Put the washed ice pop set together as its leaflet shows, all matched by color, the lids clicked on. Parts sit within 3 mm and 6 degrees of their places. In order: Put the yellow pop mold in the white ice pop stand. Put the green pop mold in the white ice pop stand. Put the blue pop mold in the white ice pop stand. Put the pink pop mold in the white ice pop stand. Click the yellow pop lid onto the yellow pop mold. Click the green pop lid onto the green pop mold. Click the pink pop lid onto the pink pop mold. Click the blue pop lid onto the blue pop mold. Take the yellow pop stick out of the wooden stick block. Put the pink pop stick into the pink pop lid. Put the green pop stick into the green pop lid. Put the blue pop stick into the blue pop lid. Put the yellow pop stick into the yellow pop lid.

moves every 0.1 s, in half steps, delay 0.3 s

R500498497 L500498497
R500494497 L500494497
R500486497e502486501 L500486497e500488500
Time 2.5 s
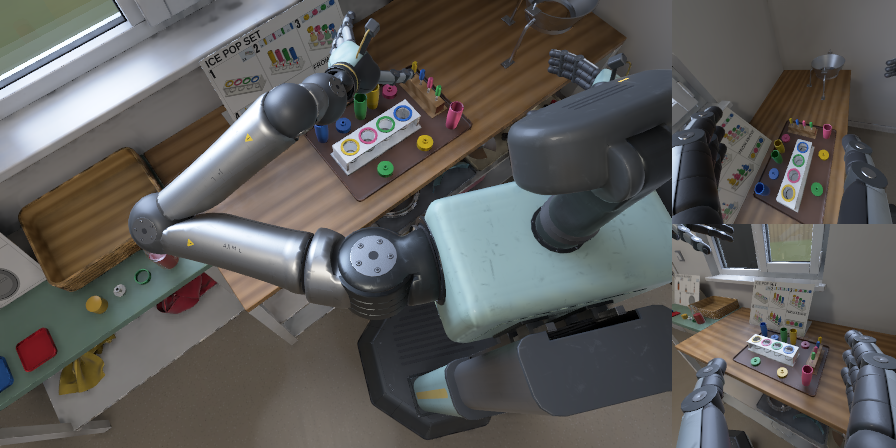C568 R601693405415529544545497589126t500425645i523574647m500574647r477574647e689709314 L509662405539545581579528446126t500576645i523426647m500426647r477426647e421658318

R500474497e500472500 L500474497e500474500
R500462497e500462500 L500460497e500462500
R500452497e502458504 L500452497e502458504
R501448498e502454507 L500448497e501456506
R501452498e502454504 L501452498e502456504
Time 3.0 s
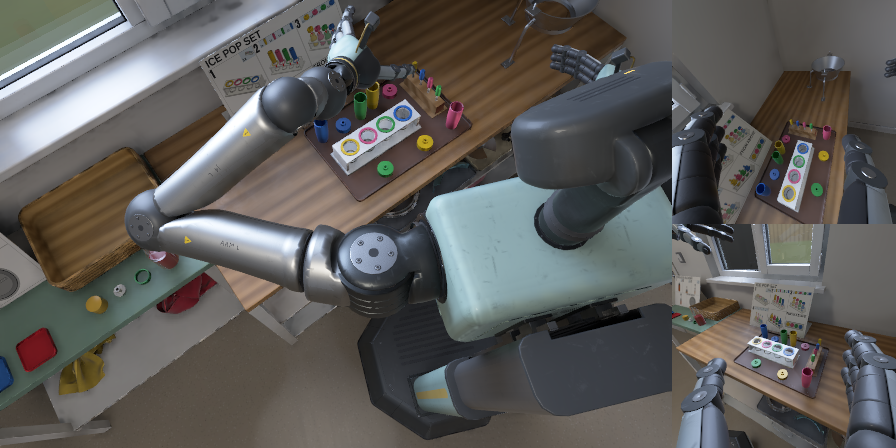C568 R601688405415529544545497589126t500425645i523574647m500574647r477574647e690703314 L509657405539545580579528446126t500576645i523426647m500426647r477426647e421653318

R500452497e502456504 L501452498e500456503
R500458497e502460501 L500458497e500460500
R500458497e500460500 L500458497e500462500
R500458497e500458500 L501458496e500460500
R500458497e500458500 L500458497e500458500
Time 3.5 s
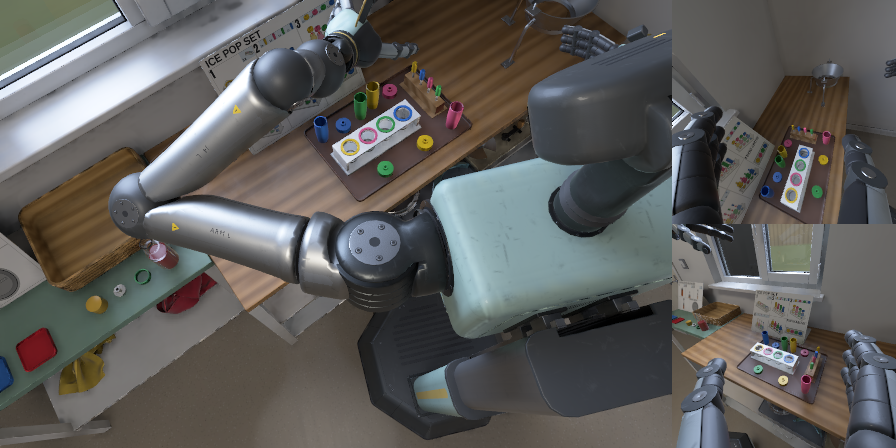C568 R601675405415529544545497589126t500425645i523574647m500574647r477574647e690691315 L509644405539545581579528446126t500576645i523426647m500426647r477426647e421641318

R500460497e500460500 L500460497e500460500
R500458497e499460502 L500460497e500462500
R501456498e500458503 L500456497e500458500
R501456498e502456501 L500456497e500458500
R500458497e500458500 L500458497e500460500
